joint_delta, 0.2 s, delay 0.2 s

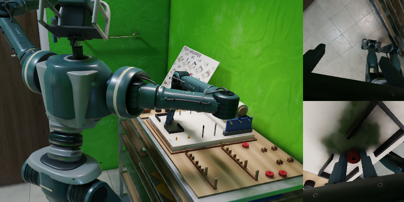R joints 82 71 -84 130 -85 81 138, 335 -229 55, -3 21 -98, -99 -17 0, 27. L joints 2 133 11 94 135 -97 10, 357 412 328, 0 0 -100, 0 -100 0, 110. Torso joints 356. Base. Camera -768 -771 640, 80 46 -37, 51 -86 3

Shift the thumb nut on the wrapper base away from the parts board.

R506500506501509508502488 B500500500
